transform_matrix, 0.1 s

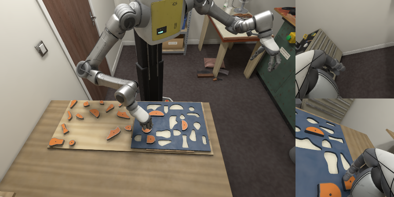R 461 -377 966, -1 1 -100, 94 33 0, 30, tips 13 19 134, 16 83 136, 7 47 80, -11 44 71. L 582 340 1162, 0 0 -100, -100 0 0, 104, tips 9 10 133, 25 -112 135, 6 -113 135, -11 -113 131. Base. Camera 892 -568 1737, -58 30 -75, 51 86 -6
right matrix: -0.333 0.943 -0.006 0.461 0.943 0.333 0.011 -0.377 0.012 -0.002 -1.000 0.966; gripper: 0.030; thumb: 0.013 0.019 0.134; index: 0.016 0.083 0.136; middle: 0.007 0.047 0.080; ring: -0.011 0.044 0.071
left matrix: 0.000 -1.000 -0.002 0.582 -1.000 0.000 -0.002 0.340 0.002 0.002 -1.000 1.162; gripper: 0.104; thumb: 0.009 0.010 0.133; index: 0.025 -0.112 0.135; middle: 0.006 -0.113 0.135; ring: -0.011 -0.113 0.131
base: 0.000 0.000 0.000

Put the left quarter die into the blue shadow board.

right matrix: -0.219 0.976 -0.004 0.438 0.976 0.219 0.003 -0.423 0.004 -0.003 -1.000 0.965; thumb: 0.014 0.019 0.134
left matrix: 0.000 -1.000 -0.001 0.582 -1.000 0.000 -0.001 0.340 0.001 0.001 -1.000 1.162
